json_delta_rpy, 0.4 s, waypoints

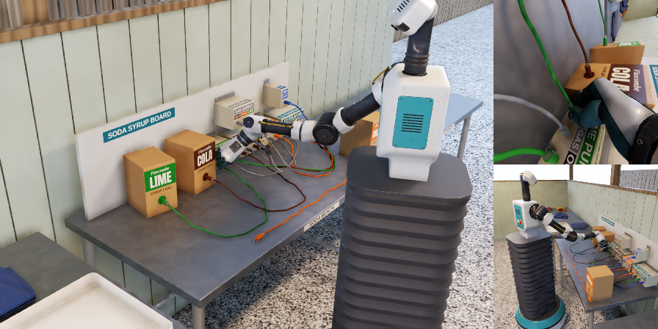R 657 -364 59, 54 -35 -76, 39 91 -14, 2, tips 15 36 124, 16 59 126, 7 45 62, -10 43 56, -22 42 51. Base. Camera 127 1572 1053, 19 -88 -44, -98 -22 1

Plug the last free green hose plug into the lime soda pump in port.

{"arm": {"position": {"x": -0.2, "y": -0.3, "z": -1.1}, "thumb": {"thumb_x": -0.2, "thumb_y": -2.3, "thumb_z": 0.1}, "index": {"index_x": -0.1, "index_y": 2.3, "index_z": 0.1}, "middle": {"middle_x": 0.0, "middle_y": 0.0, "middle_z": 0.4}, "ring": {"ring_x": -0.4, "ring_y": -0.4, "ring_z": 0.2}, "little": {"little_x": 0.5, "little_y": -0.2, "little_z": 0.2}}, "base": {"forward": 0.1, "left": 0.1, "turn_left": 0.0}}
